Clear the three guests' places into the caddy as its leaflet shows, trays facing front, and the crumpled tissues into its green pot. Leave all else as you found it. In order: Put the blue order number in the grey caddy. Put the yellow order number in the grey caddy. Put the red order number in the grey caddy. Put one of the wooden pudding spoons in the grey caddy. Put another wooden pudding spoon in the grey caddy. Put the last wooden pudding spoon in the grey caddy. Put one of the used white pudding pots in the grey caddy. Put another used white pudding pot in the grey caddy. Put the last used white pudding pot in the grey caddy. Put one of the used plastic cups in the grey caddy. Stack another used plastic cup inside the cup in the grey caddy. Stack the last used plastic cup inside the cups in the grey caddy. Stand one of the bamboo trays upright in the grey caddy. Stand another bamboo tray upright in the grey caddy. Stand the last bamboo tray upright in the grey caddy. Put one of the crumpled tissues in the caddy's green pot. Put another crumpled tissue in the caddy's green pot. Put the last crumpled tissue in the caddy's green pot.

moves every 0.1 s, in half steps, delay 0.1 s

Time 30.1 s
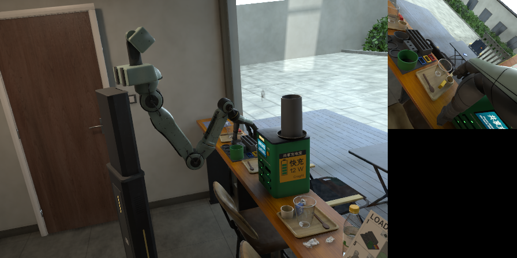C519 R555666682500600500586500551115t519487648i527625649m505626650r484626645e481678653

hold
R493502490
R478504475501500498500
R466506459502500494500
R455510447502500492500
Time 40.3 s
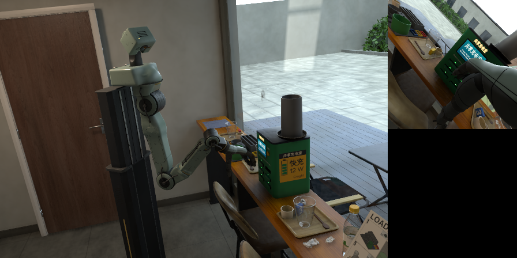C519 R539684623514599502587487548115t519487648i527625649m505626650r484626645e446688623

R503500541501490499500 B501500475
R502500540500490500500 B501500475
R503500540500490500500 B500500475
R503500541501488499500 B500500475
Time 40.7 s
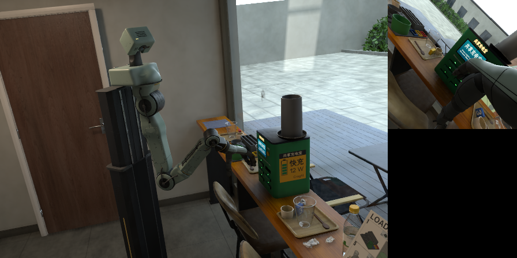C519 R539684623514599501587487548115t519487648i527625649m505626650r484626645e446688622

R501498544501488499500 B500500476
R503500542502490501500 B500500476
R505500541502490501500 B500500475
R503500541501490498500 B501500475
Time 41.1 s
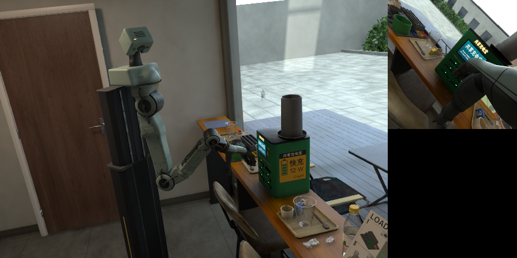C519 R539684623514599502586487549115t519487648i527625649m505626650r484626645e446688621

R502500540501490498500 B501500476
R502500541502490501500 B500500476
R503500541502490501500 B500500476
R502500540500490500500 B500500477
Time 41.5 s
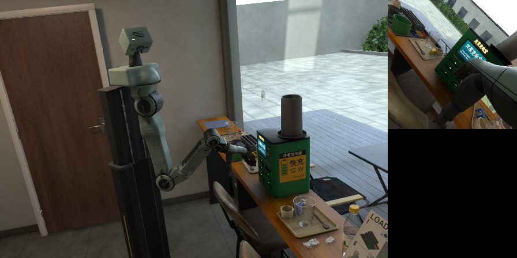C519 R539684623514599502586486549115t519487648i527625649m505626650r484626645e445688619

R502500540501490498500 B500500477
R503500540501492498500 B500500477
R503500537500492500500 B501500477
R502500536500490500500 B501500477
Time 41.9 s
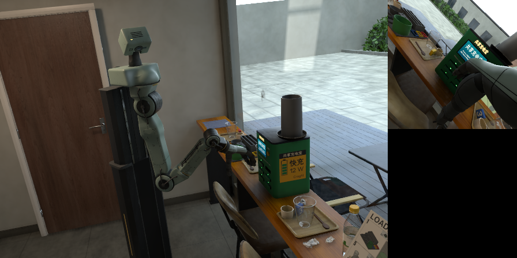C519 R539684624515599502586486549115t519487648i527625649m505626650r484626645e444688618

R502500538502490501500 B500500477
R502500538503490499500 B500500477
R502498539501490498500 B500500478
R503498539500490500500 B500500478
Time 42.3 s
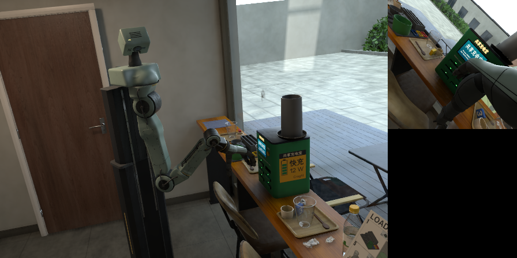C519 R539684624515599502586486549115t519487648i527625649m505626650r484626645e444688617

R503500537500492500500 B500500478
R504500535502492501500 B500500478
R502500536502492501500 B501500479
R502500538501490498500 B501500479
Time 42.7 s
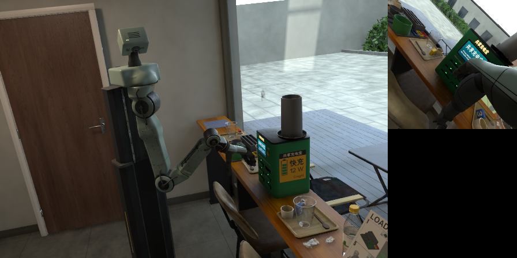C519 R539684624514599502586487549115t519487648i527625649m505626650r484626645e444688616

R503500536501490498500 B500500479
R502500535500492500500 B500500480
R501498534500492500500 B500500480
R501500534502492501500 B500500480
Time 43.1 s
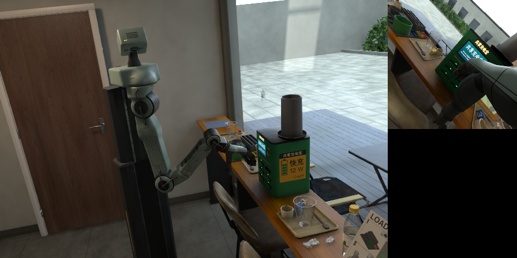C519 R539684624515599502586486549115t519487648i527625649m505626650r484626645e444688616

R502500532502492501500 B500500481
R503500532500492500500 B500500481
R501500534500492500500 B500500481
R502500532502492499500 B501500482
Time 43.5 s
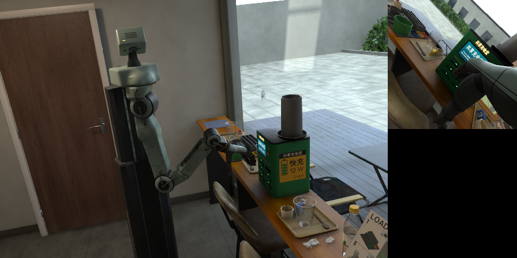C519 R539684625514599502586487550115t519487648i527625649m505626650r484626645e444688615

R503500530502492499500 B501500482
R501500531500492500500 B500500482
R501498531500492500500 B500500483
R502498531500492500500 B500500483
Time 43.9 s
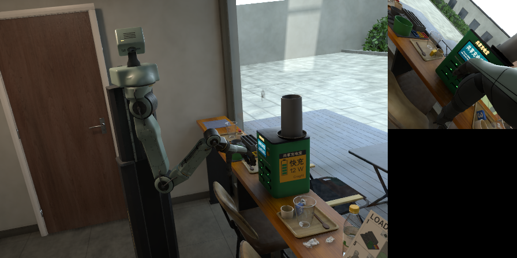C519 R539684625515599502585486550115t519487648i527625649m505626650r484626645e443688614

R502500529500494500500 B500500483
R501500527502494500500 B500500484
R502500527502494500500 B500500485
R502500527500492500500 B500500485
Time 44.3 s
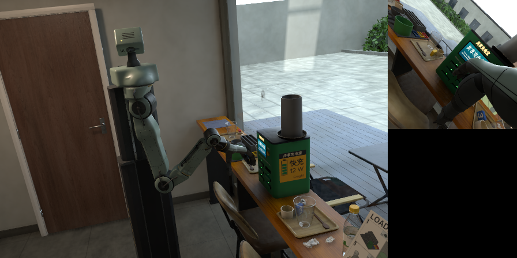C519 R539684625514599502585486550115t519487648i527625649m505626650r484626645e443688614

R502500527500494500500 B500500485
R501500524500494500500 B500500485
R501500522500494498500 B501500486
R501500524502494498500 B501500486
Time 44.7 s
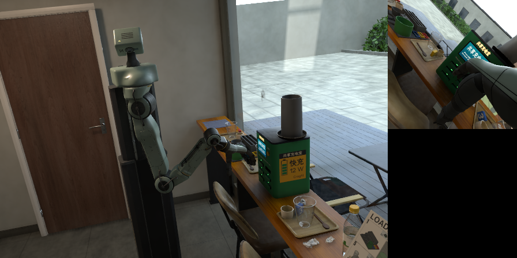C519 R539684626515599502585486551115t519487648i527625649m505626650r484626645e443688614

R502500524502494500500 B500500487
R502500522500494500500 B500500487
R500500524500494500500 B500500488
R501500522500496500500 B500500488
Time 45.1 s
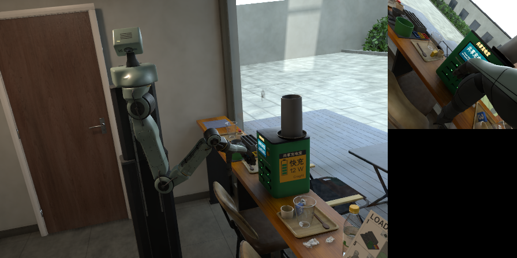C519 R540684626515599502585486551115t519487648i527625649m505626650r484626645e443688613

R501500520500496500500 B500500488
R501498518500494500500 B500500489
R501498518500494500500 B500500490
R499500520502496500500 B500500490
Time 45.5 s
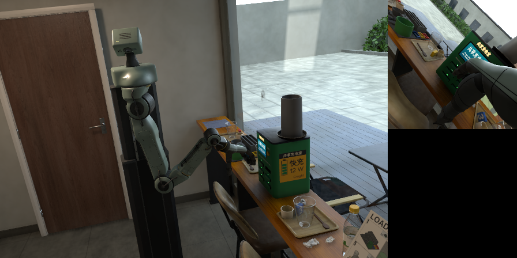C519 R540684626515599502585486551115t519487648i527625649m505626650r484626645e443687613

R500500518502496500500 B500500490
R500500516500496500500 B500500491
R502500516500496500500 B500500491
R502500516500496500500 B500500492
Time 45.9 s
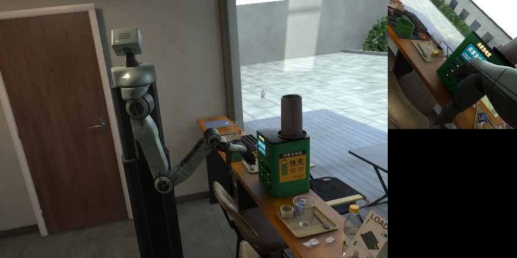C519 R539684627515599503585486551115t519487648i527625649m505626650r484626645e443687613

R500500514500496500500 B500500493
R500500514 B500500493
R500500512500498500500 B500500493
R500500512500496500500 B500500494
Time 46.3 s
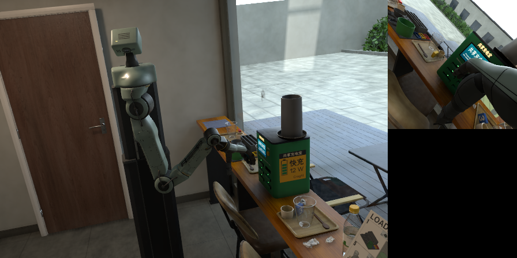C519 R539684627514599502585486551115t519487648i527625649m505626650r484626645e443687613

R500500512 B500500494
R500498510500498500500 B501500494
R500498508500498500500 B501500495
R500500508502496500500 B500500496
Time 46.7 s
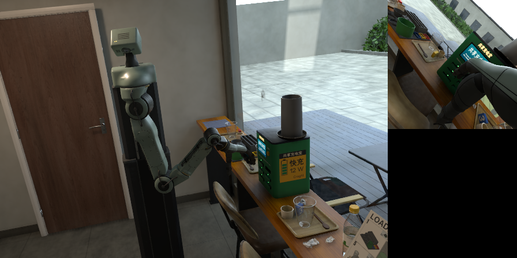C519 R539684627514599502585486552115t519487648i527625649m505626650r484626645e443687613

R500500510 B500500497
R500500508 B500500497
R500500506 B500500497
R500500504500498500500
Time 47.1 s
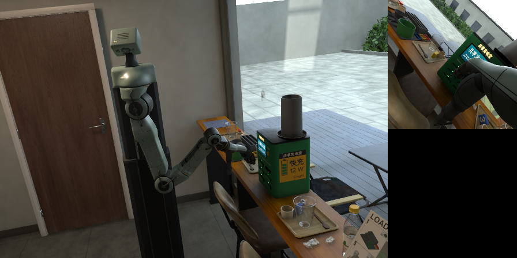C519 R540684628514599503584486552115t519487648i527625649m505626650r484626645e443687613

R500500504 B500500499
hold
R500500504 B500500499
hold
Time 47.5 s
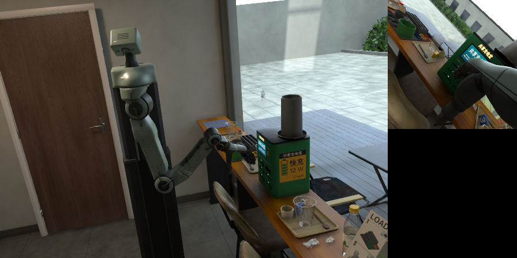C519 R540684628514599503584486552115t519487648i527625649m505626650r484626645e443687613

hold
hold
E506499
E523496
E548491
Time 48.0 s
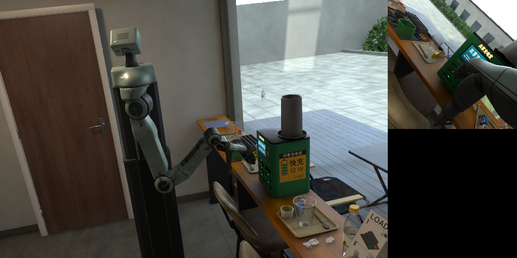C519 R540684629514599503584486552115t519487648i527625649m505626650r484626645e443687613

E578485
E606480
E630475
E647472
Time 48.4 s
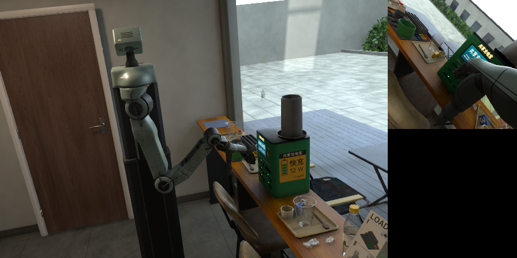C519 R540684629514599503584486552115t519487648i527625649m505626650r484626645e443687613

E659469
E663469
E660469
E649471
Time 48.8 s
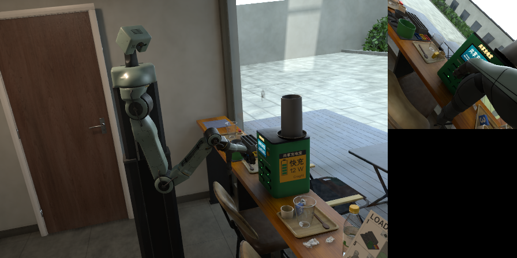C519 R540684629514599503584486552115t519487648i527625649m505626650r484626645e443687613

E632475
E608480
E580485
E548491
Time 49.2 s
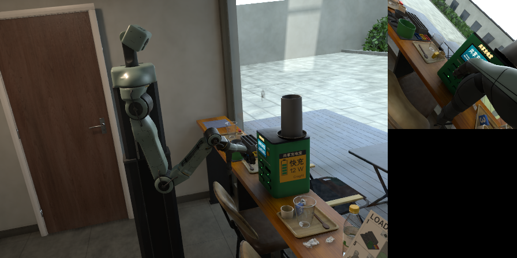C519 R540684629514599503584486552115t519487648i527625649m505626650r484626645e443687613

hold
hold
hold
hold
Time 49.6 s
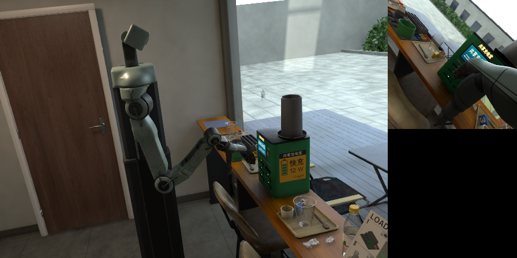C519 R540684629514599503584486552115t519487648i527625649m505626650r484626645e443687613

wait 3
R500498500
Re510508499
Re516518498
Re523524497
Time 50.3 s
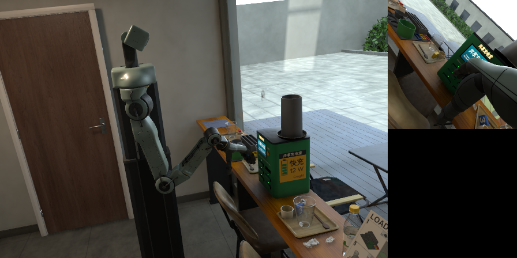C519 R540684629515599503584486552115t519487648i527625649m505626650r484626645e445689613

Re529526498
Re532528498
Re533528496
Re533528496
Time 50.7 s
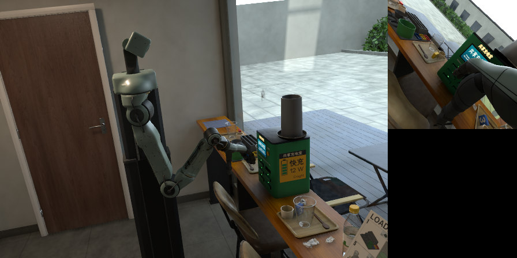C519 R540684629515599503584486552115t519487648i527625649m505626650r484626645e451695612

Re531524498
R500500500e527520497
R500502500e518514498
Re510508499
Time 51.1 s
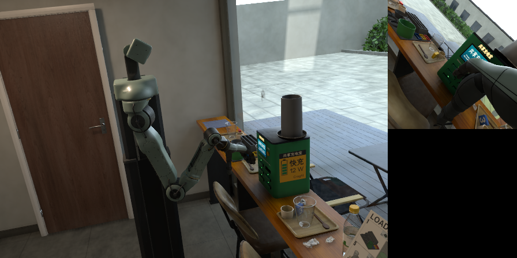C519 R540684629514599503584486552115t519487648i527625649m505626650r484626645e457700612

hold
hold
hold
Ri499500500m500496500
Ri497500500m500472496r500482501
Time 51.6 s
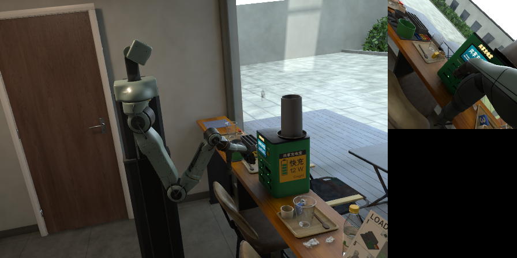C519 R540684629514599503584486552115t519487648i527625649m505625650r484626645e457700612

Ri494500500m501440475r500449490
Ri494500499m502439453r502427457
Rm502462450r503445438
Rm502486470r502477448
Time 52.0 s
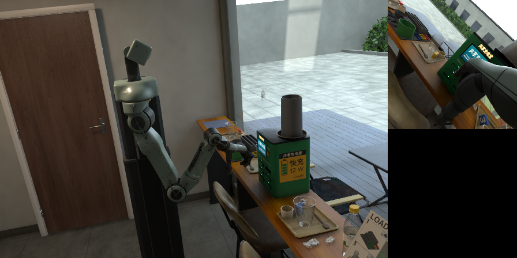C519 R540684629514599503584486552083t519487647i521621650m507557605r486551605e457700612

hold
Rm500498493
R500500498t500501500i499500500
R508502485500498500500t500504501i499497500
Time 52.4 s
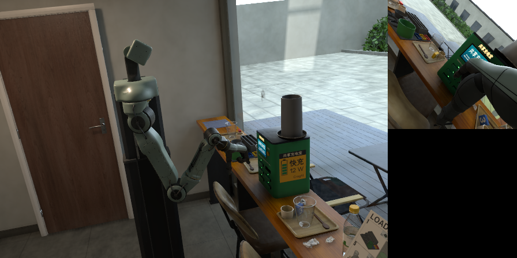C519 R540684629514599503584486552080t520487648i520620650m508553590r486548580e457700611

R520504468498496502500t500507501i500494500
R532504452498494502500t500509501i500491500
R540506440498492502500t500511500i500491499
R545510427496492503500t500511500i500490500
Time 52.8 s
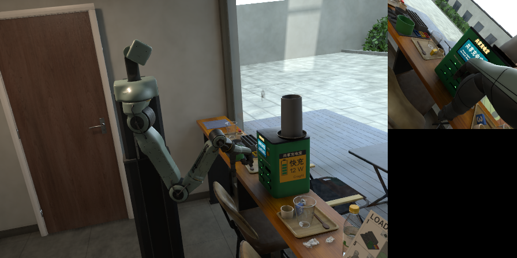C519 R546685619513599502582488556064t520498649i520609650m507552589r486548580e463698607

R549512417496492503500t500511500i500490500
R556514408496490501500t500510500i500490500
R561516401496490501500t500511500i500489500
R571518404494490503500t500511500i500496500
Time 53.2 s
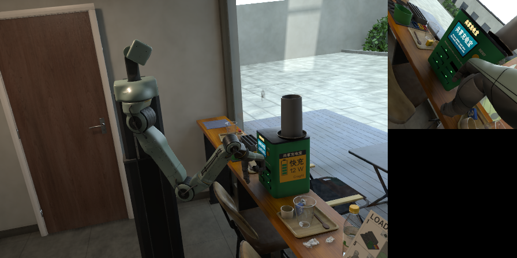C519 R558689598510599501577492563044t520511649i520596650m507552589r486548580e473692597

R581518413494490503500t500503500
R586516428494492501500t500504500i500493500r500500499
R584514440494492499500t500499500i500499500r501500500
R579514447494492499500t500503500i500499500
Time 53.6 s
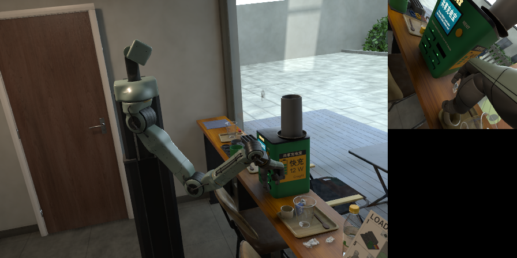C519 R577693581507600498572496569036t520517649i520591650m507552589r486548580e486680588

R574514453494494499500
R572516459494496499500
R565524464496496500500
R554532469496496500500
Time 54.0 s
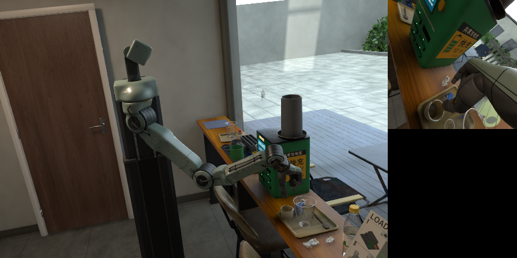C519 R594698570506600496569499573035t520519649i520593650m507552589r487548580e498667582

R535536480
R517536490
R506522497498500498500
R502508502
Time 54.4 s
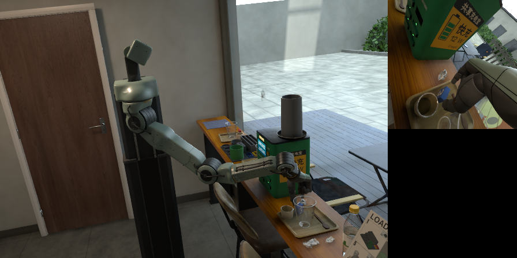C519 R598704568506600495568500573034t520519649i520593650m507552589r487548580e500663580

hold
hold
R502512500498498500500
R502524500498496500500
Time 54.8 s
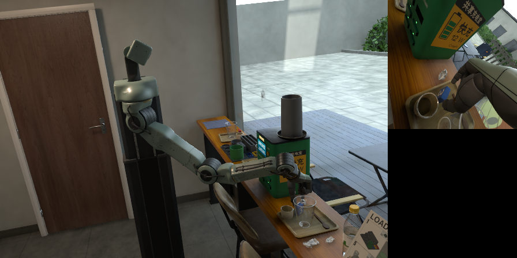C519 R598706568506600494567501574034t520519649i520593650m507552589r487548580e500664581

R502528500
R500526498
R500522498
R500516498
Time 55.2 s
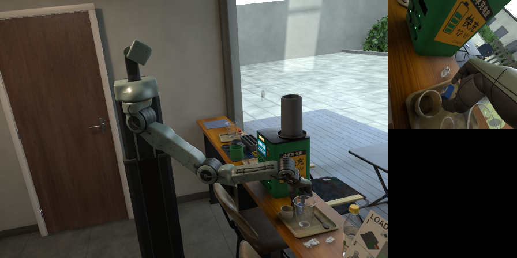C519 R598711568506600494567501574034t520519649i520593650m507552589r487548580e500664581

R500508500
hold
hold
Rt500501500i500498500
Rt500504500i500495500
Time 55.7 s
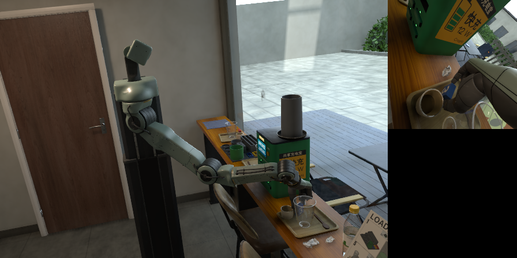C519 R598712568506600494567501574034t520519649i520592650m507552589r487548580e500664581

hold
Rt500504500i500495500
Rt500504500i500495500
Rt500504500i500495500
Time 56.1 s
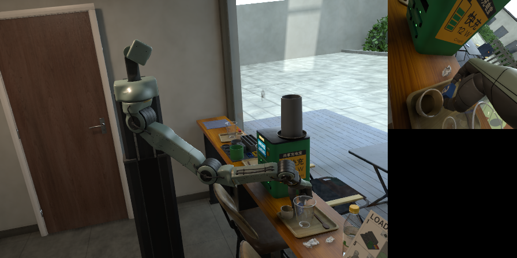C519 R598712568506600494567501574026t520524649i520587650m507552589r487548580e500664581

Rt500504500i500494500
Rt500503499i500496499r499500499
Rt500507498i500493498m500500497r499501497
Rt500510498i501490498m501500496r500500496
Rr500500496
Rt501510498i501490498m500500496r500500497
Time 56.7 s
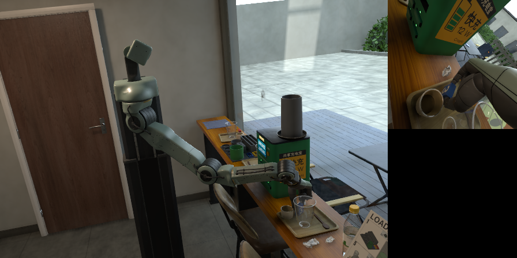C519 R598712568506600494567501574024t519525648i520585650m508552585r487548576e500664581

Rm500500496r500500497
Rm500500496r500501497
Rm500500496r500501497
R500498500t501509499i501491498m500500496r500501497
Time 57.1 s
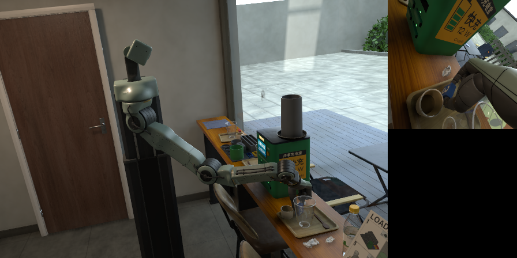C519 R598712568506600494567501574024t520525648i520584650m508552581r486549573e500664581

R500486500t501508499i501492498r500501497
R498470502t501507500i501493499m500501497r500501497
R496456503500498500500i501494499r500501498
R491450505t500507499m500501499r500501499
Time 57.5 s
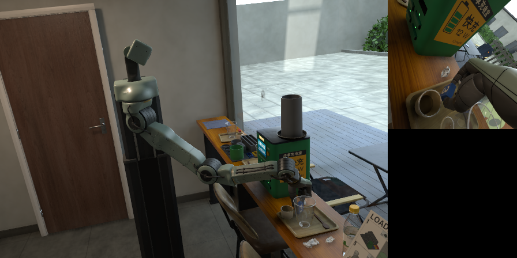C519 R598706568507600493566500575025t520525649i520585650m508553576r486551568e500664581

R474452513500494498500t500506499i501494499m500500501
R453462522502488496500i501495499r500500501
R434478530502484496500m500500502
R421492534502482496500r500499502
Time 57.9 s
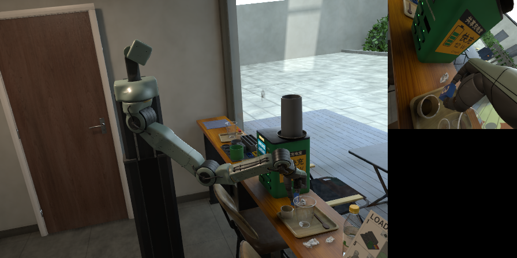C519 R589698573510599494561498580025t519525649i520585650m508553578r486551569e495671582

R415498538503478494500
R415500538503478494500m500500501
R423502535502482496500
R434502530502484498500
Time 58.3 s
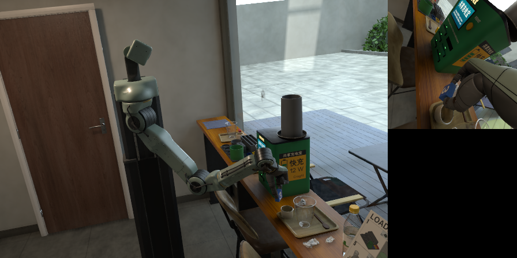C519 R573697580516599497549495587025t519525649i520585650m508553579r486550570e483683586

R446504526502486498500
R459504519500488498500
R478502511
R493500505502498502500
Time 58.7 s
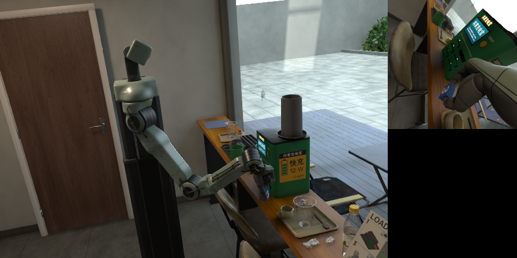C519 R562698585519598498541494591025t519525649i520585650m508553579r486550570e477687589

hold
hold
hold
B494500499
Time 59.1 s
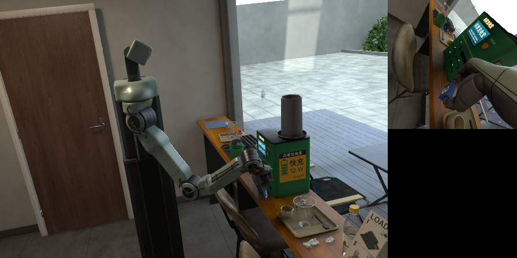C519 R562698585518598499541493591025t519525649i520585650m508553579r486550570e478687589

B484500499
B473500499
B463500498
B455500497
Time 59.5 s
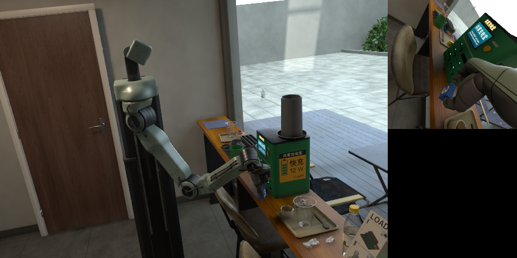C519 R559698596518598499541493591025t519525649i520585650m508553579r486550570e475687599

B449500497
B446500496
B444500496
B445500496
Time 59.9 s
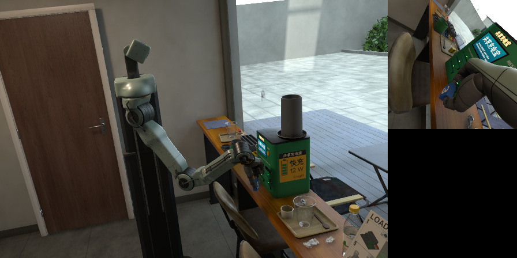C519 R555698615518598499542493591025t519525649i520585650m508553579r486550570e471687622

B449500496
B455500497
B462500498
B471500498
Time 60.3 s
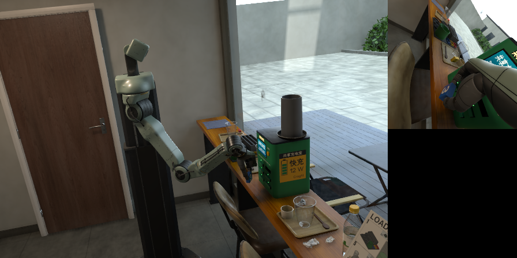C519 R551698635518598499543494590025t519525649i520585650m508553579r486550570e466687642

B481500499
hold
hold
hold
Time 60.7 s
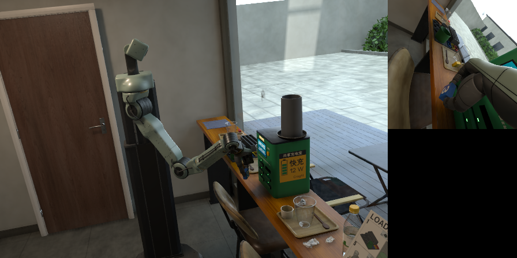C519 R549698642518598498543494590025t519525649i520585650m508553579r486550570e465687646

hold
hold
hold
hold
